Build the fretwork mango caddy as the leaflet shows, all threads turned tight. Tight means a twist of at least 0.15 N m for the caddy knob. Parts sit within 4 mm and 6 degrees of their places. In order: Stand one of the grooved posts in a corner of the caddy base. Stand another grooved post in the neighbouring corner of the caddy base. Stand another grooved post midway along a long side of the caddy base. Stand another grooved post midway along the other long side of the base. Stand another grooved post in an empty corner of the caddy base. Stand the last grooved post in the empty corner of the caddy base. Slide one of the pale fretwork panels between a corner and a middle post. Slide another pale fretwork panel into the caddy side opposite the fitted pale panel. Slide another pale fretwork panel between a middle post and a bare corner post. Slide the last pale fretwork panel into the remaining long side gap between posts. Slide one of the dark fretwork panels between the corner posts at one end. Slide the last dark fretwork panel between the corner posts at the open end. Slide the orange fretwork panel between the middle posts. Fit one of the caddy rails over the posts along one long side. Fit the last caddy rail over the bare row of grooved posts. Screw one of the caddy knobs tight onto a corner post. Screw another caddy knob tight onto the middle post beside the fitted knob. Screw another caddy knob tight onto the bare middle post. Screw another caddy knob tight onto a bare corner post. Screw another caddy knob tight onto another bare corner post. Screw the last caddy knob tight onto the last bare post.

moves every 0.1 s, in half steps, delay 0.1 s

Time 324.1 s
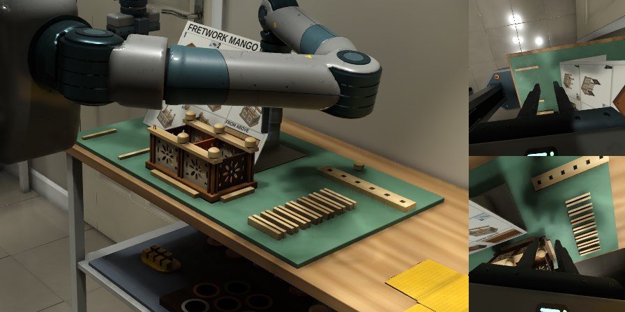C522 R527649655499600499529500404042e550592575 L440644730500600500574500567036e359567755

R626540573502424496500
R626542573502426496500
R626542573502426496500
R626546573504426497500
R625546572502426496500
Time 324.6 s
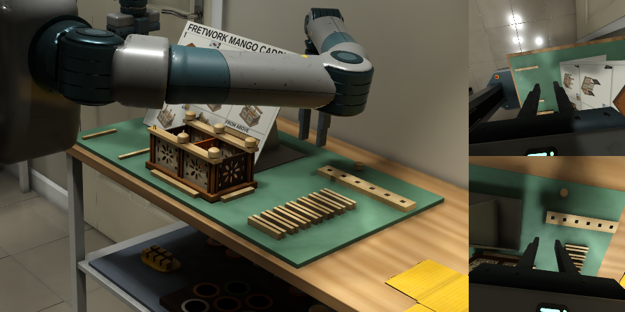C522 R554658671499600499575500434042e547595588 L440644730500600500574500567036e359567755

R618548569502426496500
R609546564502428496500
R591544555502428496500
R571540542502430496500
R545530526502446496500
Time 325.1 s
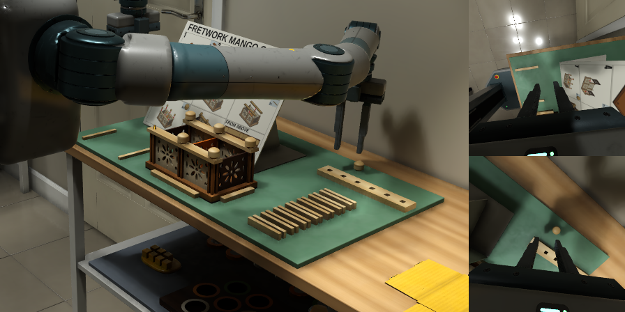C522 R574666683499600499596501472042e542597604 L440644730500600500574500567036e359567755

R525518513502466496500
hold
hold
R499498497
hold
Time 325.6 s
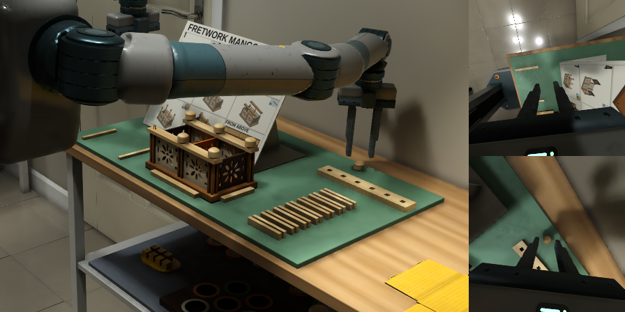C522 R580670686500600500600500496042e538598612 L440644730500600500574500567036e359567755

R497500496
R499514497
R502534496500502500500
R502546496
R501546498
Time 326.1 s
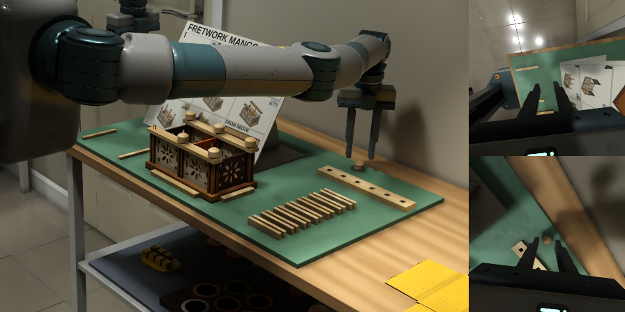C522 R581673686500600500600500496042e537600613 L440644730500600500574500567036e359567755

R499532497
hold
R497506496
R497500496500500500460
R497500496500500500460
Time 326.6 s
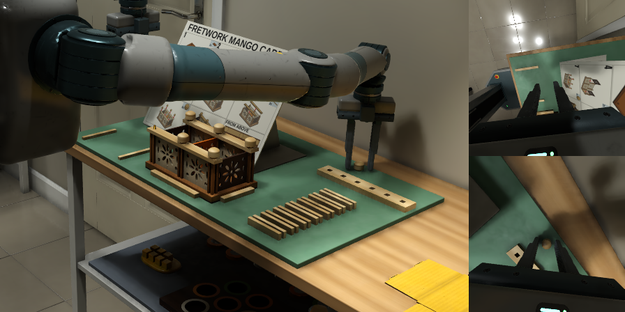C522 R581679686500600500600500496042e536602614 L440644730500600500574500567036e359567755

R497498496500500500466
hold
hold
R499498497
hold
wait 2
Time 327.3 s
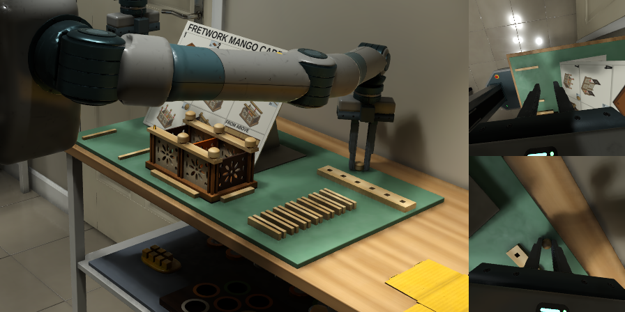C522 R581679686500600500600500496024e536602614 L440644730500600500574500567036e359567755

R497474496
R496446495502494501500
R489412490502470501500
R477390483500440500500
R455382470500414500500
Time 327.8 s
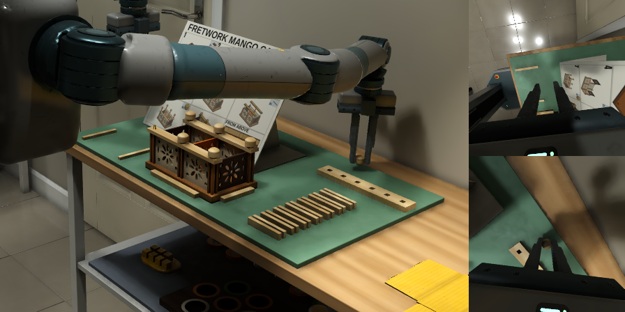C522 R581673686500600500600500499024e538599612 L440644730500600500574500567036e359567755

R430390457500398500500
R407406444499390502500
R391422441499386502500
R377438442498384504500
R369448445497384501500
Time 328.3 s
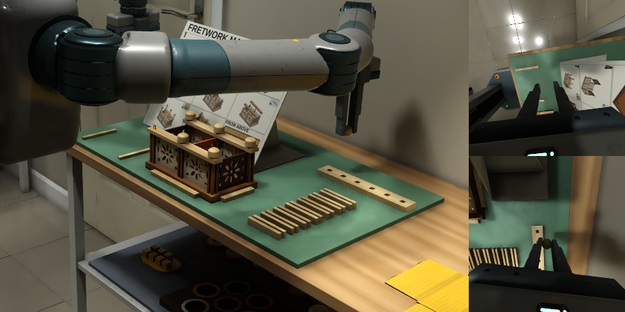C522 R568653679501600501580499560024e545590596 L440644730500600500574500567036e359567755

R363460451497384501500
R359468455497384501500
R356474465498384504500
R355478471498384504500
R351480478498386504500
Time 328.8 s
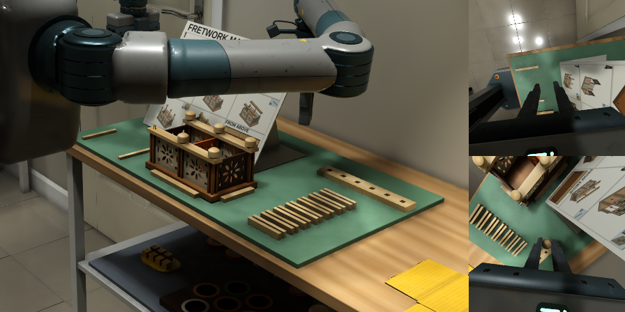C522 R539644670501600501506499600024e548586586 L440644730500600500574500567036e359567755

R350484484499386502500e490490531
R348486492499384502500
R350490498499384502500
R350492502497384501500
R350496505500386500500
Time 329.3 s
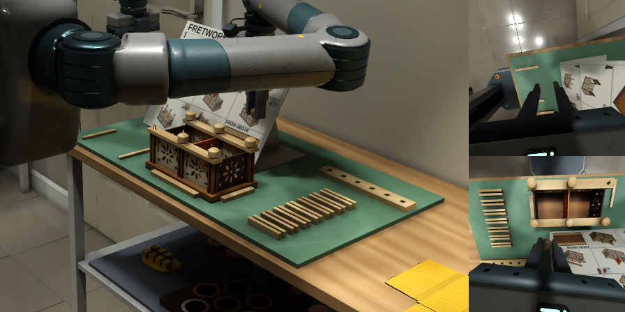C522 R513642668500600500440500580024e547585591 L440644730500600500574500567036e359567755

R350498509500386500500
R351502512499386502500
R352506515499386502500
R356512517499386502500
R362522518500386500500
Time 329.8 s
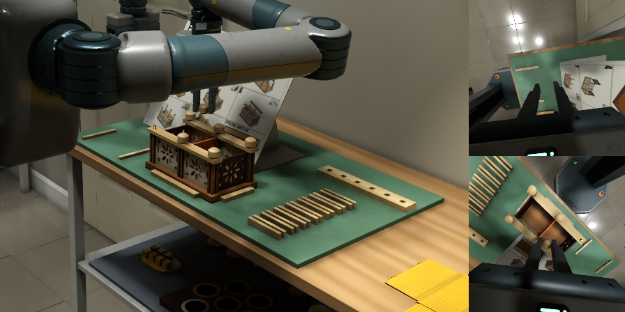C522 R484642671501600500401501515024e540585609 L440644730500600500574500567036e359567755

R372530516500384500500e438518596
R399538512502384501500
R430540508501390503500
R461530505501420503500
R482518500
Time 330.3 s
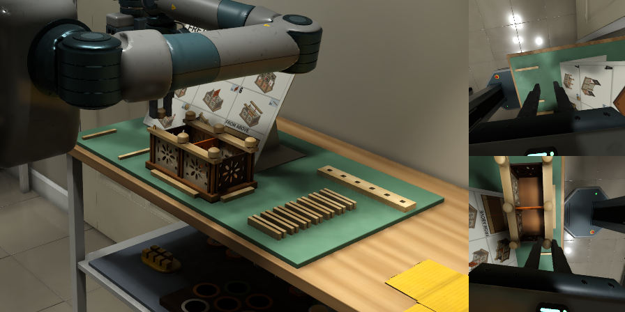C522 R461648675501600500419500441024e530589626 L440644730500600500574500567036e359568755

hold
hold
hold
hold
R501504498501500498500
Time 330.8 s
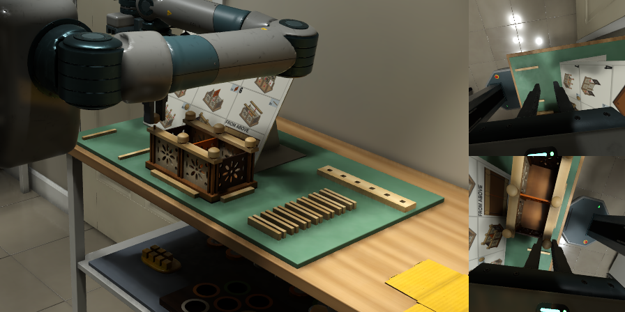C522 R459650675500600500432500427024e529591627 L440644730500600500574500567036e359568755

R501512498
R501518498
R500520500500508500500
R501514498500546500500
R501508498500590500500
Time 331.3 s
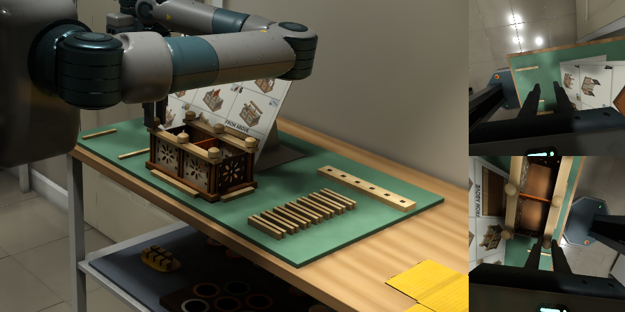C522 R459653675500600500431500428024e528593627 L440644730500600500574500567036e359568755

R499502497502626501500
R501500498500644500500
R501500498500652500500
R501500498500654500500
R501500498501654498500
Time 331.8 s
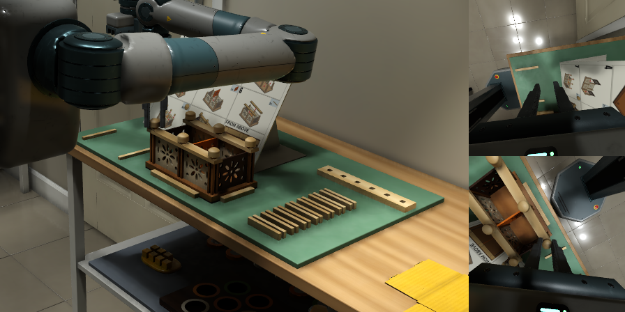C522 R459653675500600500400500505024e528594627 L440644730500600500574500567036e359568755

R501500498501654498500
R501500498501654498500
R502500496500656500500
R502500496500656500500
R502500496500656500500
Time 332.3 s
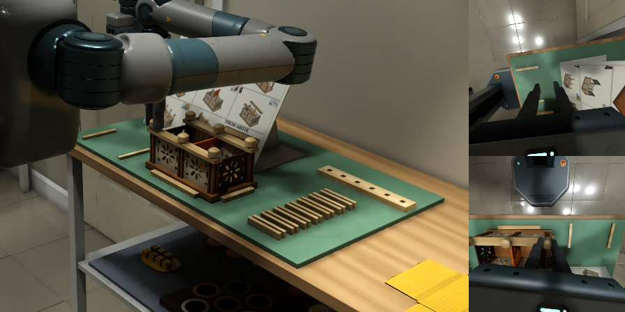C522 R459653675500600500463500593024e528595627 L440644730500600500574500567036e359568755

R501500498501654498500
R501500498501654498500
R499500497501654498500
R499500497502654501500
R499500497502654501500
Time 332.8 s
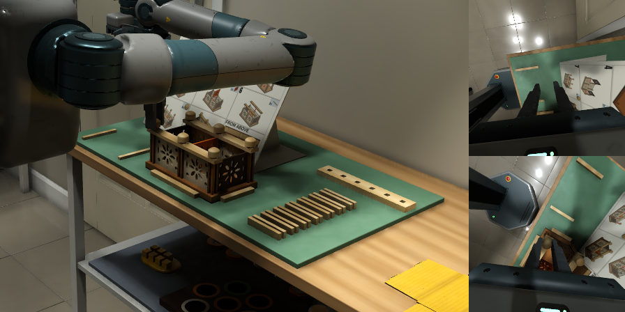C522 R459653675501600500553500585024e528596628 L440644730500600500574500567036e359568755

R499500497502654501500
R499500497500654500500
R499500497500654500500
R501500498500654500500
R501500498501654498500
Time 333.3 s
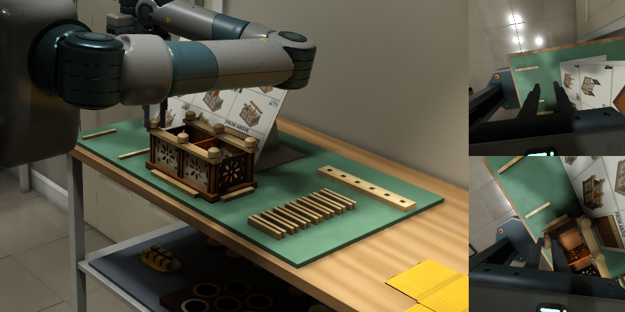C522 R459653675500600500600500498024e528598628 L440644730500600500574500567036e359568755

R501500498501654498500
R499500497501654498500e503496499
R499500497500654500500e506474497
R500500496502656501500
R500500496502656501500
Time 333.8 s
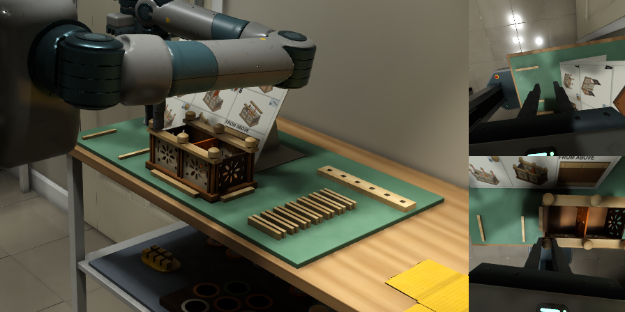C522 R459653675500600500549500413024e528597628 L440644730500600500574500567036e359568755

R499500497500648500500e504492497
R499500497500608500500
hold
hold
R499498497500510500500
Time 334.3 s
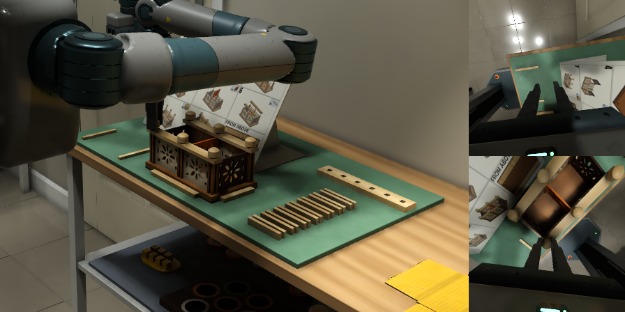C522 R459653675500600500473500404024e528594627 L440644730500600500574500567036e359568755

hold
hold
hold
R499500497500500500510
R499500497500500500507
hold
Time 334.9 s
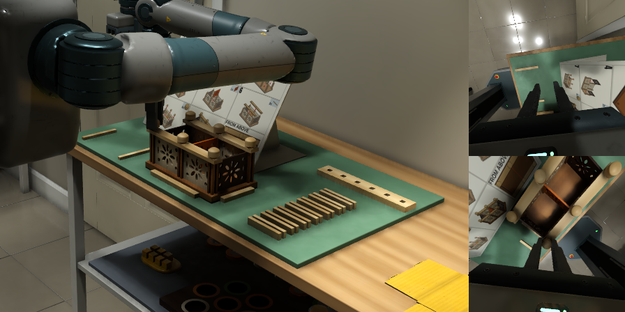C522 R459653675500600500472500404026e528594628 L440644730500600500574500567036e359568755

R501498498
R501498498500492500500
R501498498500452500500
R499498497500408500500
R499498497500372500500
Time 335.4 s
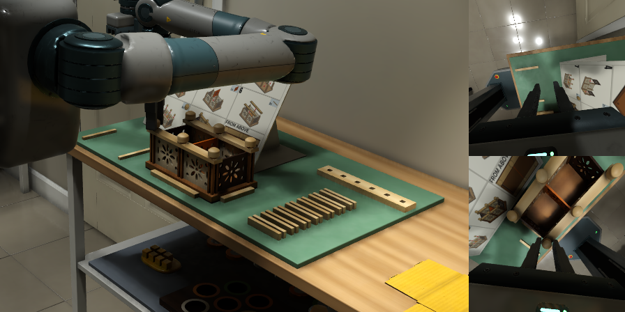C522 R459654675500600500477500403031e528594628 L440644730500600500574500567036e359568755

R499498497500356500500
R499498497500348500500
R499498497500346500500
R499498497500344500500
R502498496500344500500
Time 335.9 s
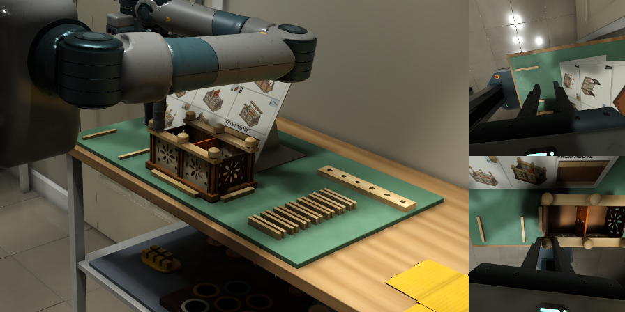C522 R459654675500600500564499424031e528594628 L440644730500600500574500567036e359568755

R502498496500344500500
R500498496502346501500
R499498497502346501500
R499498497500346500500
R499498497500344500500
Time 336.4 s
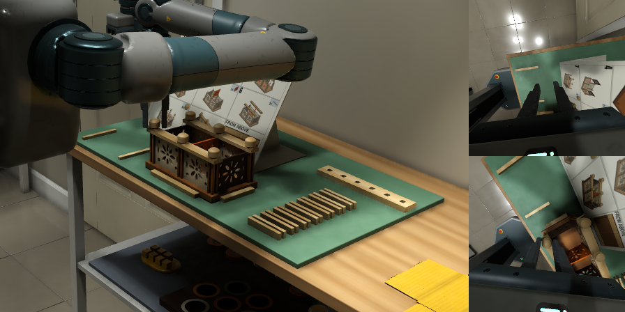C522 R459653675500600500598500517031e528594627 L440644730500600500574500567036e359568755

R499498497500344500500
R499498497500344500500
R501498498500346500500
R501500498500346500500
R499500497500346500500
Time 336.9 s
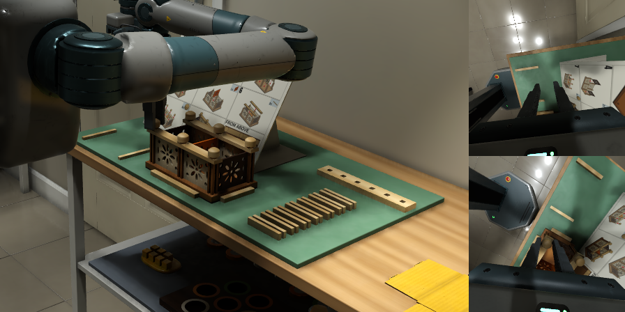C522 R459653675500600500534500594031e528593627 L440644730500600500574500567036e359568755

R499498497500344500500e500494500
R499498497500344500500
R499498497501344498500
R499498497501346498500
R501498498500346500500
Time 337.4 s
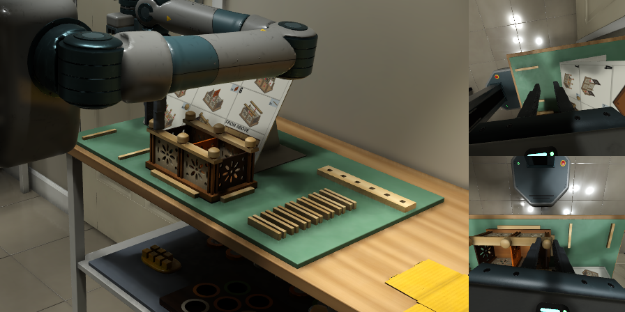C522 R459653675500600500436500576031e528592627 L440644730500600500574500567036e359567755

R501498498500346500500
R502498496500344500500
R500498496500344500500
R499498497501344498500
R499498497501352498500
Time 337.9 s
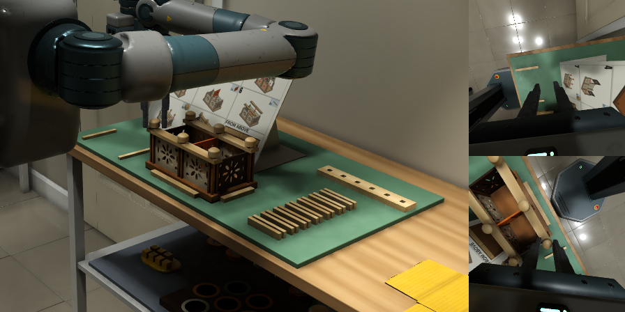C522 R459653675500600500402500483031e529592627 L440644730500600500574500567036e359567755

R499498497501392498500
R499498497500436500500
hold
R499498497500490500469
R499498497500498500500
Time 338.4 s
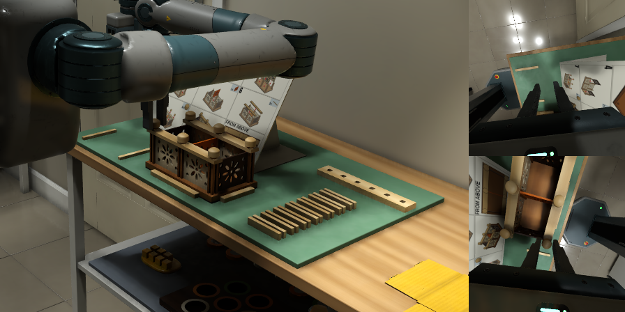C522 R459653675500600500435500424031e528592627 L440644730500600500574500567036e359567755

hold
hold
R501498498500508500500
R501498498500546500500
R501498498500592500500
R499498497500628500500
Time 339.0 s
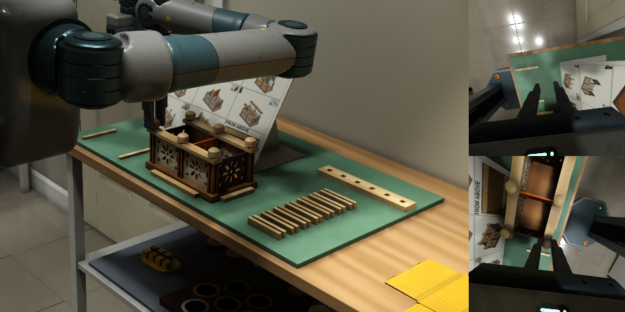C522 R459653675500600500431500428024e528592628 L440644730500600500574500567036e359567755

R499498497500646500500
R499498497501652498500
R499498497501654498500e503496499
R499498497502654501500
R502498496502654501500
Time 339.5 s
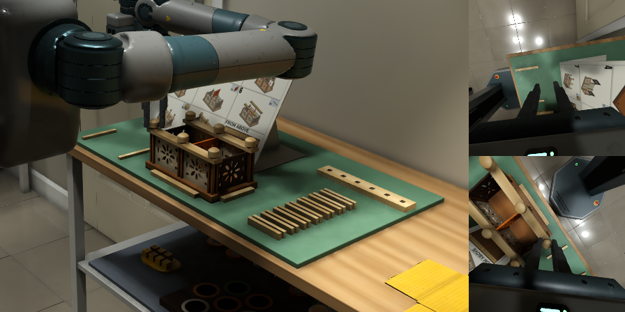C522 R459653675501600500401501512024e528592628 L440644730500600500574500567036e359568755

R502498496502654501500
R501498498500656500500
R499498497500656500500
R499500497500656500500
R499500497500654500500
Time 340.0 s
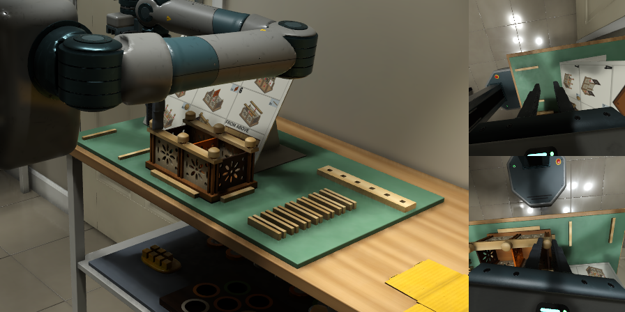C522 R459653675500600500470500596024e528592628 L440644730500600500574500567036e359568755

R499500497500654500500
R499500497502654501500
R499500497502656501500
R499500497502656501500
R499500497500656500500
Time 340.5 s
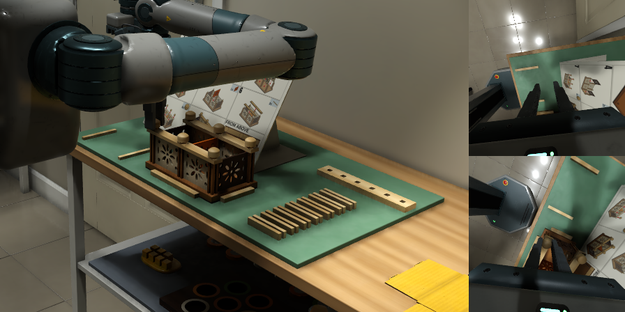C522 R459654675500600500559500580024e528593628 L440644730500600500574500567036e359568755

R501500498500656500500
R499500497500654500500
R500500496500654500500
R500500496500654500500
R500500496500656500500
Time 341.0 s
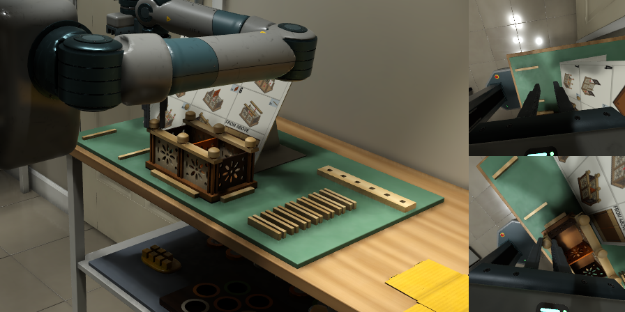C522 R459654675500600500599500489024e528593628 L440644730500600500574500567036e359568755

R499500497500656500500
R499500497500656500500
R499500497500656500500
R499500497500654500500
R499500497500648500500
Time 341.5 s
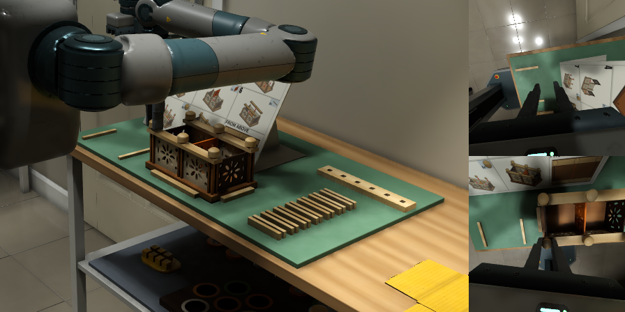C522 R459654675500600500530500405024e528594628 L440644730500600500574500567036e359568755

R499500497500608500500
R499500497500564500500
hold
hold
hold
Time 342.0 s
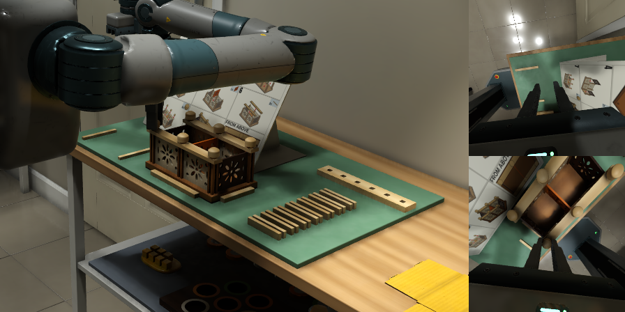C522 R459654675500600500473500404024e528595628 L440644730500600500574500567036e359568755

hold
R501500498500500500510
R501500498500498500507
hold
hold
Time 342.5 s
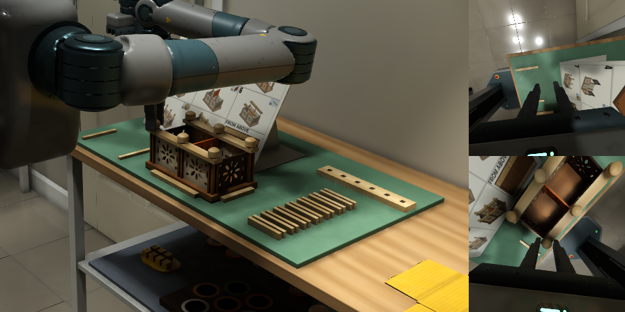C522 R459654675500600500472500404031e528595628 L440644730500600500574500567036e359568755

R499498497500492500500
R499498497500454500500
R499498497500410500500
R499498497500372500500
R499498497500354500500
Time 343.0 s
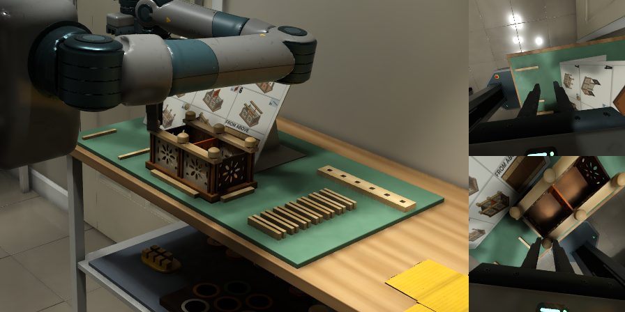C522 R459654675500600500491500400031e528595628 L440644730500600500574500567036e359568755

R499498497500348500500
R499498497500346500500
R500498496500346500500
R500498496500346500500
R502498496500346500500e505490496
